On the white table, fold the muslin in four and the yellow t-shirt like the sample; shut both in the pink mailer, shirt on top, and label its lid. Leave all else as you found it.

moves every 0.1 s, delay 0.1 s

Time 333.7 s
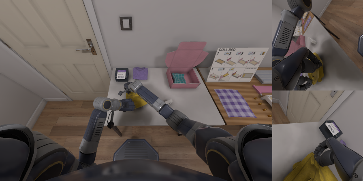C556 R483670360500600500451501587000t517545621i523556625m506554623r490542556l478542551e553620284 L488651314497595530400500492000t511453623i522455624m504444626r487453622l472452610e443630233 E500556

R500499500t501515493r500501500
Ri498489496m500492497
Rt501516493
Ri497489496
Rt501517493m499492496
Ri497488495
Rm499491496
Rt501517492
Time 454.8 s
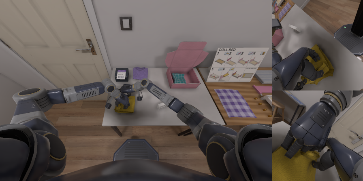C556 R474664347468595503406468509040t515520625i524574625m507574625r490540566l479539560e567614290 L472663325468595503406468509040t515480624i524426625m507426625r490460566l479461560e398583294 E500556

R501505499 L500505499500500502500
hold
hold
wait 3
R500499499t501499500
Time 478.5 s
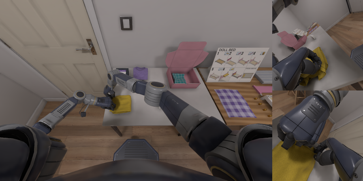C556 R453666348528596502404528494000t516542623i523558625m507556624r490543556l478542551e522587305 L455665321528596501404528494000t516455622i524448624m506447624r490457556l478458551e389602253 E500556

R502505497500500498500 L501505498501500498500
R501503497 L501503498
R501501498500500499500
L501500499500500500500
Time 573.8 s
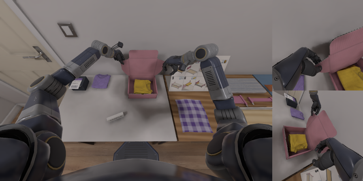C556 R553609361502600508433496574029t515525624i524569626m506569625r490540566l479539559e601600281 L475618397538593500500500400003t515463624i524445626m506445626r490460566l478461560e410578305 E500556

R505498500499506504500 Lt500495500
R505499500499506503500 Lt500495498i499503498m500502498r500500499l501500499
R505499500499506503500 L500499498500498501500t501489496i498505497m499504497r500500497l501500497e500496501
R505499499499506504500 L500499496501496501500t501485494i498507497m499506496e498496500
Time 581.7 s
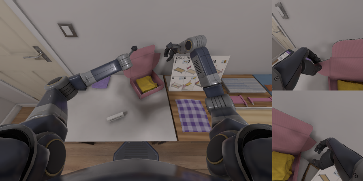C556 R555605392487598516489483598026t515526625i524567625m506567626r490541566l479539560e592595294 L479619384524590537576506435000t515461624i524449626m506446625r490457556l478458550e419583309 E500556

R499501505 L499501500
R499500505
R498500504 Lm497513493
R499501504500501499500
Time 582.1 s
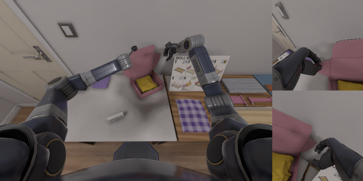C556 R555605394488598516490483598026t515526625i524567625m506567626r490541566l479539560e592594296 L479619384524590537576506435000t516461624i524449626m509446625r490457556l478458550e419583309 E500556

R499502504t500501500
R498503503
R498504503501501500500
R498504502t500501500m500499500
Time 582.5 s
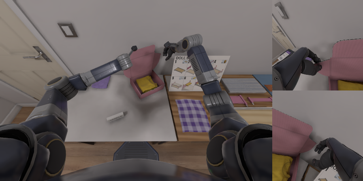C556 R554606396489598516491483598026t515527625i524567625m506567626r490541566l479539560e590593297 L479619384525590537576506435000t517461624i524449626m509446625r490457556l478458550e419583309 E500556

R498504501500501499500i500499500e500498502
R499504500
R500504500
R499506499
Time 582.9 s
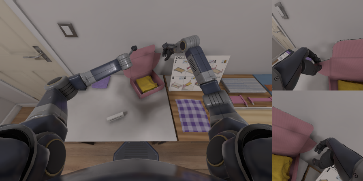C556 R554608397490598516492483598024t515527625i524566625m506567626r490541566l479539560e590593297 L479619384525590537576506435000t517461624i524449626m509446625r490457556l478458550e419583309 E500556

R499506499
R499505499
R499505499i500499500m500499500
R499505499
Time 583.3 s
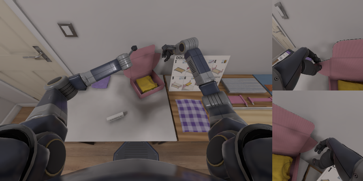C556 R553611397490598516492483598024t515527625i524566625m506566626r490541566l479539560e590595296 L479619384525590536576506435000t517461624i524449626m509446625r490457556l478458550e419583309 E500556

R499505499
R499505500
R499505500t500501500
R499505499
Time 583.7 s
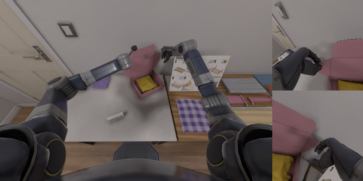C556 R553613397490598516492483598023t515527625i524565625m506566625r490541566l479539560e589596296 L479619384525590536576506435000t517461624i524449626m509446625r490457556l478458550e419583309 E500556

R500505499
R500505499
R500505499
R499505499
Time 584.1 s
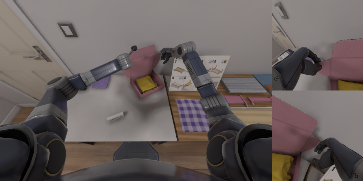C556 R553616397490598516492483598022t515528625i524565625m506566625r490541566l479539560e589597295 L479619384525590536576506435000t517461624i524449626m509446625r490457556l478458550e419583309 E500556

R499505499 Lm496512494
hold
hold
R500499499
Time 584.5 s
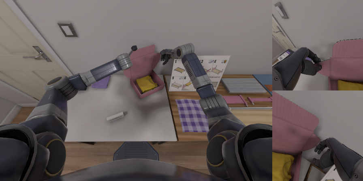C556 R553618397490598516492483598022t515528625i524565625m506566625r490541566l479539560e588598295 L479619384525590537576506435000t516461624i524449626m508446626r490457556l478458550e419583309 E500556

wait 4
R499499499
hold
hold
R500496499
R500492499t500499500 L499501499500501500500t504482493i499505498m498514493
R500486499
R500482498500500501500i500501500m500501500 Lt504481493
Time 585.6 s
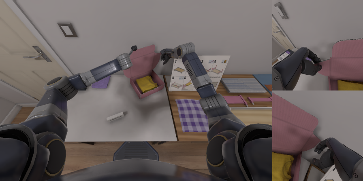C556 R553616397490598516492483598022t515528625i524565625m506566625r490541566l479539560e589597295 L479619384525590536575506434000t516461624i524449626m507446626r490457556l478458550e419583309 E500556

R501481498500501501500 Lm497514492
R502482498i500501500
R500484497e504491503 L499501499500502500500
R500486496500500501500t500499500i500501500m500501500 L498501499499504500500m503511494
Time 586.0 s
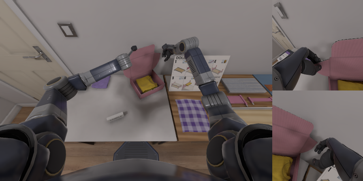C556 R553609397489598517493483598024t515527625i524566625m506566625r490541566l479539560e589594297 L479619384525590536575506434000t514461624i524449625m502447626r490457556l478458550e419583309 E500556

R500488496 L498502498499505500500e493497498
R500491496500501501500 L498501499500507500500
R499493495500501501500 L498501499500508500500t505482493m499513493
R499495493499502502500 L497501499500509500500
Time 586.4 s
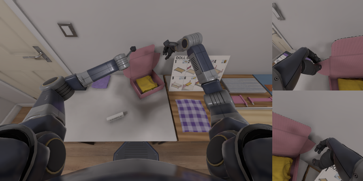C556 R553604396488598517494483598026t515527625i524567625m506567626r490541566l479539560e591592297 L479619384528590534569506428000t516460624i524448626m507446626r490457556l478458550e415582307 E500556

R499497489499502502500 L497501499500510500500
R499498486498502503500 L498501499500510500500i498507497m502512494
R499499484498503503500 L498501499500509500500
R499499484499503503500 L498500499500509500500
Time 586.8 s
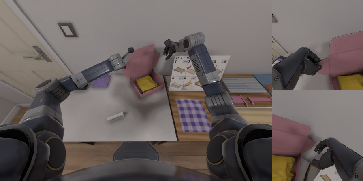C556 R553602392485598515497484599026t515526625i524567625m506567626r490541566l479539560e592594296 L478619384532590530558506419000t516460624i524447626m504447625r490457556l478458550e411583305 E500556

R499499487 L498500499500510500500t502483493i498508497m498512493
R499499490499501501500 L497500499500510500500e491496495
L497500500500509500500
L498499500500509500500
